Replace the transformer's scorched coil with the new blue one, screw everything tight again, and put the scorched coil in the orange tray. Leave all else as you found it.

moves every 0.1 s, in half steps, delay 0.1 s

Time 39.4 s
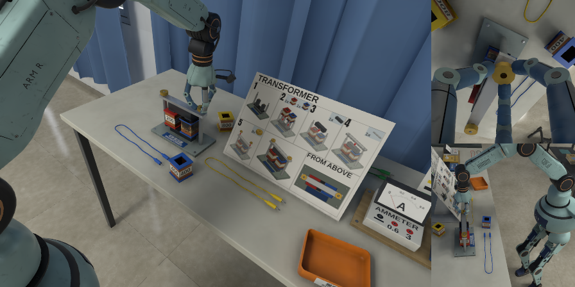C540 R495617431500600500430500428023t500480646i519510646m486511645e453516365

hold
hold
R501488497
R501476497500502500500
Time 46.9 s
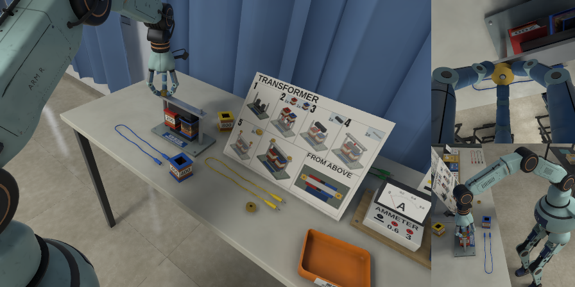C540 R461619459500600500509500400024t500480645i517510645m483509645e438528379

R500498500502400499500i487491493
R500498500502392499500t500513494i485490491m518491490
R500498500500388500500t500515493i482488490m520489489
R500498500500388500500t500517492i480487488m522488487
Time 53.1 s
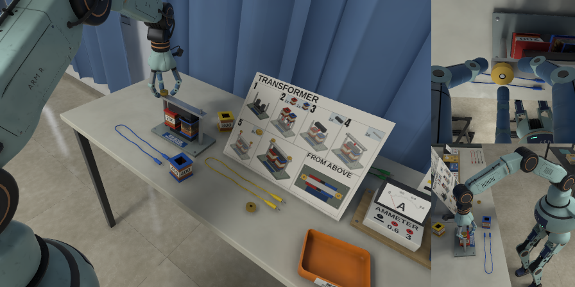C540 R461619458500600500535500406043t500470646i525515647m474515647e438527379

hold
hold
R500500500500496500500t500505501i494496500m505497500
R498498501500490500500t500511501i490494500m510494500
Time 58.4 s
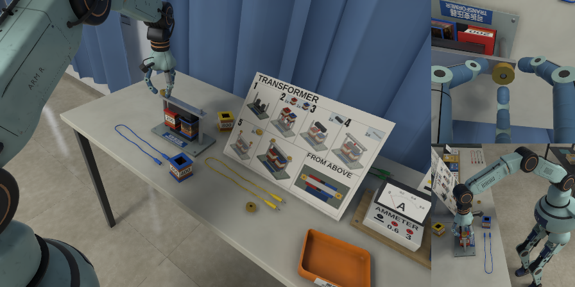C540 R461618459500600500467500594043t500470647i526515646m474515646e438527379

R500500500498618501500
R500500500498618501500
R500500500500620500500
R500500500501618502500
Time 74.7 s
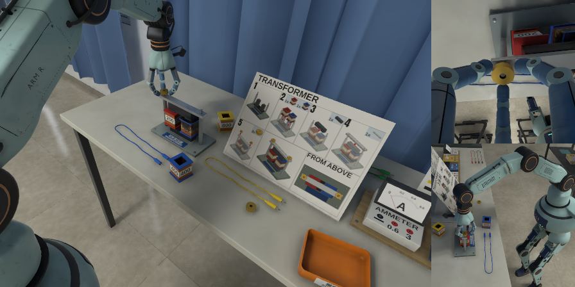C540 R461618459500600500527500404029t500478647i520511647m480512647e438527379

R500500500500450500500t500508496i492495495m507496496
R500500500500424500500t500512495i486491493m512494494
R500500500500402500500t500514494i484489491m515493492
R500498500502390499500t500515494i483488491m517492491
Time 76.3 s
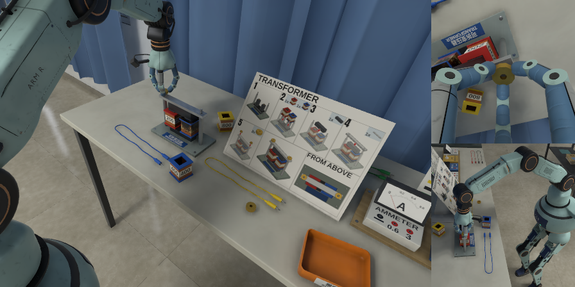C540 R461618459500600500488500599023t500481646i517510646m483510646e438527379

R500498500500384500500
R500498500502382499500
R498500501502384499500
R498498501502384499500
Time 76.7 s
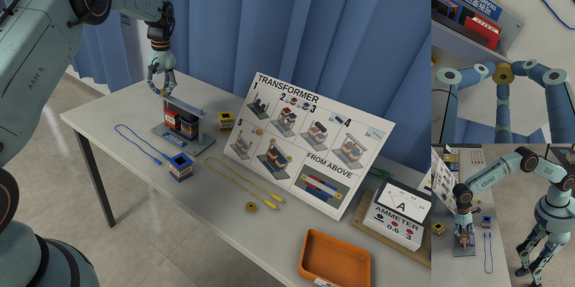C540 R461618459500600500416500554023t500481646i517510646m483510646e438527379

R500500500501382497500
R500500500499382498500
R500498500500382500500
R500498500500386500500
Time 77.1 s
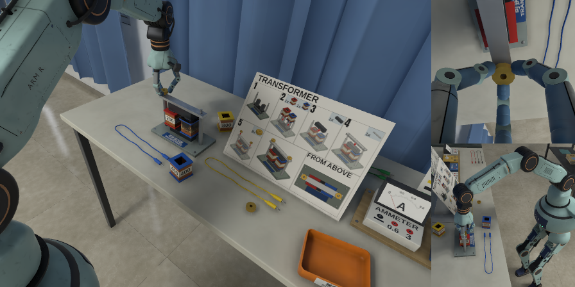C540 R461618459500600500405500469023t500481646i518509646m483510646e438527379

R499496498502404499500
R499496498502428499500
R500496500500460500500
hold
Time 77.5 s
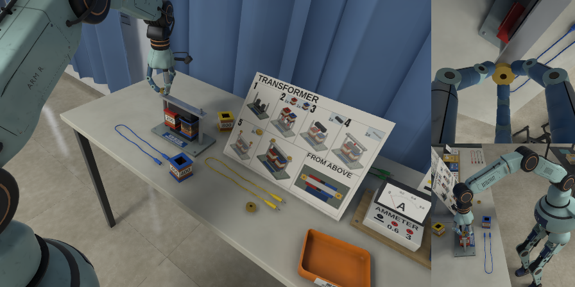C540 R460617459500600500449500414023t500481646i518509646m483510646e438527379

R500500500500498500500t500514493i484488490m515492492
Rt500511495i487490493m512494494
hold
R500498500i486490492
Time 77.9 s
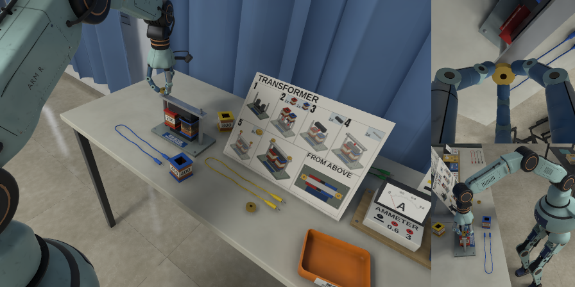C540 R460617459500600500454500411024t500480646i518509647m483510646e438527379

R500488500t500512495m512493494
R501476497500502500500
R508466488500512500500
R517466473500526500500
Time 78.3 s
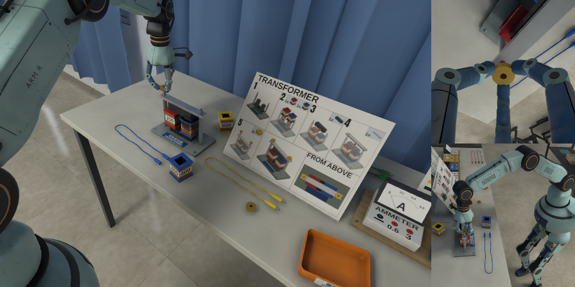C540 R461613458500600500453500412024t500480646i518509647m483510646e438526378

R533480446500548500500
R549502422498568501500
R560522406498578501500i485490492
R562534401500582500500t500514493i483489490m515491492
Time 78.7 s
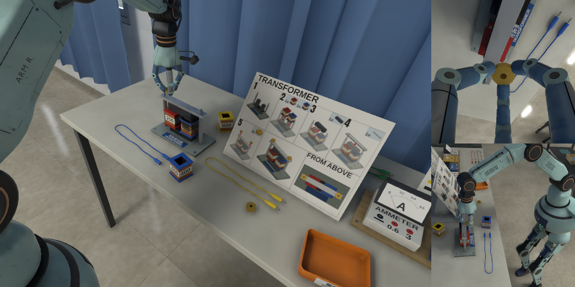C540 R469611445500600500422500438024t500480646i518509647m483510646e440517371

R560540402500582500500t500516493i481488489m516490491
R559546405498584501500t500517492i480487488m517490490
R560550406498584501500
R560554408498582501500
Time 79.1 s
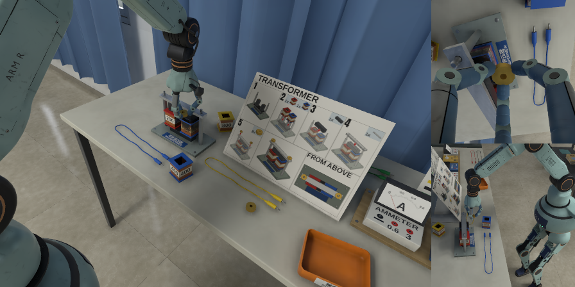C540 R482621424499600501400499496023t500481646i518510646m483510646e446509361

R558556407497578499500
R557558410497568499500
R556560413499546498500
R554566413500524500500
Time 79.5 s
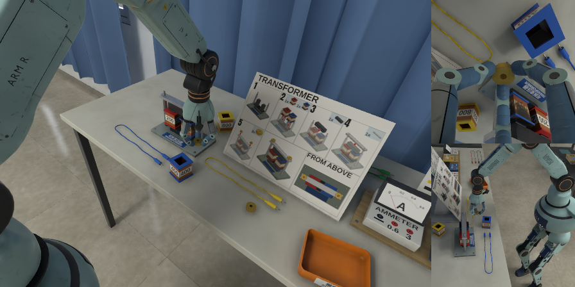C540 R495633404500600500413500549023t500481646i518510646m483510646e454509356

R551570417500510500500
R546572425
R532566449
R517554473
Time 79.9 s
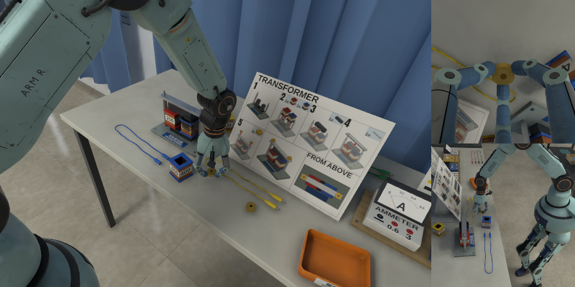C540 R505649387499600501416499555023t500481646i518510646m483510646e465514354

R506538489
R503522497
R502508499499500498500t500512495i486489492m511494495
Rm512493494
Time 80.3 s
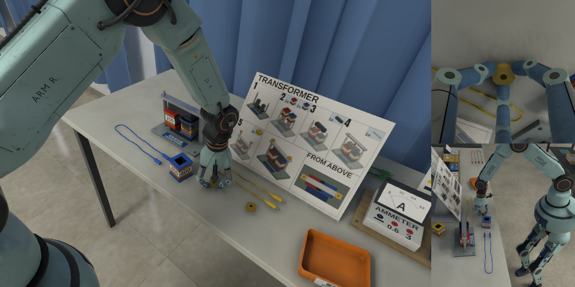C540 R507655384500600500416499555023t500481646i518510646m483510646e469519355

Rt500514494i483487490m515492493
Rt500515493i482486489m517490491
Rt500512494i485489491m514492493
Rt500504498i495496498m505497498
R500500500t500499500i501500500m499500500
R500498500t500497500i503501500m497502500
R500492500t500495500i504502500m496502500
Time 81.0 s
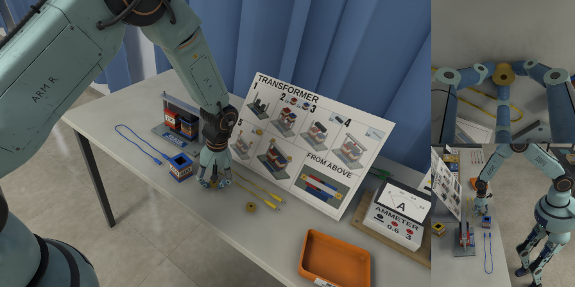C540 R507655384500600500416500555025t500480646i518511647m482511646e469519355

R499474503500504500500t500484500i513507500m487508500
R496452506500510500500t500486500i511507500m489506500
R488428523500532500500t500491500i508505500
R480412544498558501500
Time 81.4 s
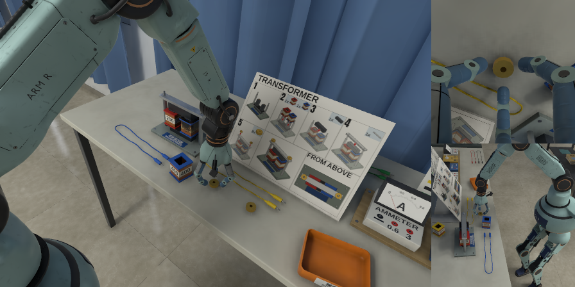C540 R506648385500600500420500560052t500465646i529517647m471517646e464513352

R470408566498576501500
R464412579498588501500
R461422587498592501500
R458428594498594501500
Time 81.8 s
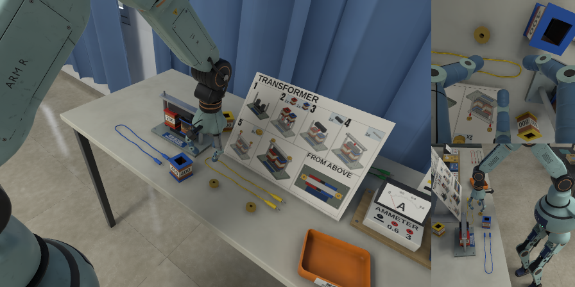C540 R501631398501600499459501591055t500464646i531518647m469518646e457507352

R455436598498592501500
R454442601499590503500
R453448603499586503500
R452458606499574503500
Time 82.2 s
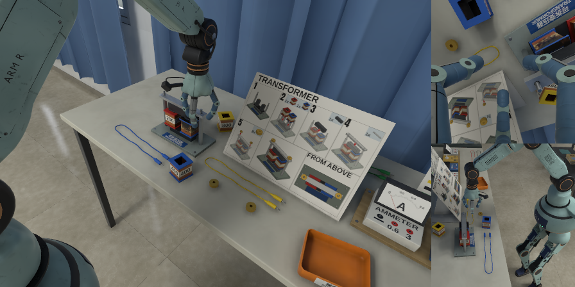C540 R491616419500600497527503596055t500464646i531518647m469518646e450508358

R453474603499550503500
R458492594499526503500
R470516567
R483532540501502502500
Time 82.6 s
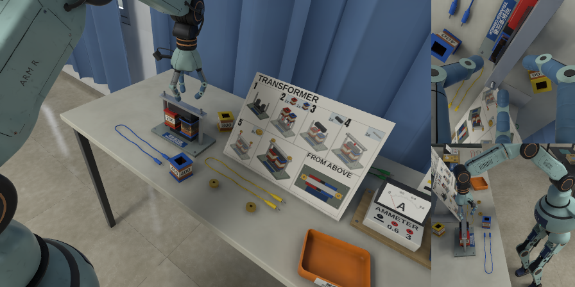C540 R481610441498600496562505578055t500464646i531518647m469518646e447518369

R494524516
R500508504
hold
hold
